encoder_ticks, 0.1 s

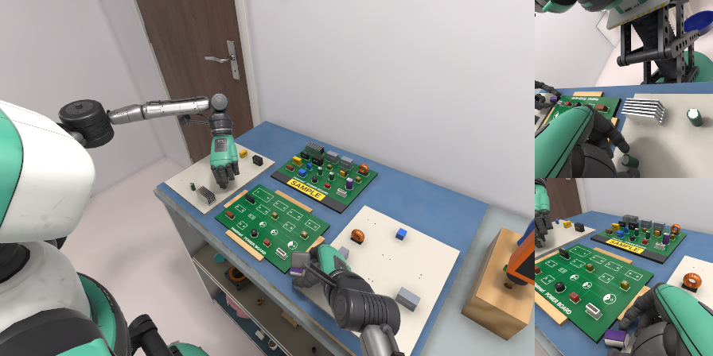R joints 114 87 -110 129 102 -32 25, 449 -154 35, -19 57 -80, 95 32 0, 15, tips 15 26 124, 15 67 125, 6 43 75, -9 40 66, -21 39 60. L joints 114 44 -102 77 132 -93 -104, 529 196 43, 0 0 -100, 70 71 0, 10, tips 15 -29 125, 15 -64 125, 6 -44 74, -10 -40 66, -21 -39 60. Torso joints 127. Base. Camera 219 -349 551, 51 57 -64, 69 -72 -10
3342,3032,799,3521,3212,1683,2335,15,15,26,124,15,67,125,6,43,75,-9,40,66,-21,39,60,3343,2554,882,2923,3555,990,862,10,15,-29,125,15,-64,125,6,-44,74,-10,-40,66,-21,-39,60,127,0,0,2048

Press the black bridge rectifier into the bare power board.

3342,3032,799,3521,3212,1683,2335,8,15,31,124,15,63,125,6,43,75,-10,41,66,-21,39,60,3343,2554,882,2923,3555,990,862,10,15,-29,125,15,-65,125,6,-43,74,-10,-40,66,-21,-39,59,126,0,0,2048
